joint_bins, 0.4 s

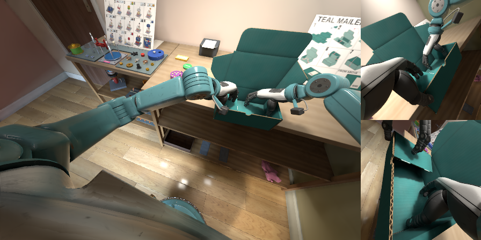R joints 81 31 -65 71 83 -62 -27, 647 -139 817, 1 0 -100, 52 85 1, 78, tips 16 1 125, 21 94 125, 5 94 125. L joints 64 21 -55 113 27 -75 48, 559 -6 877, 18 -26 -95, -89 36 -27, 60, tips 16 -9 124, 22 -84 125, 4 -85 125. Torso joints 188. Base. Camera 185 30 1231, 54 23 -81, 40 -92 0

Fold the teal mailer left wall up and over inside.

128 128 128 128 128 128 128 211 128 128 128 128 128 128 128 128 128 150 114 111 99 151 109 105 158 128 128 128 128 128 128 128 128 128 128 128 128 128
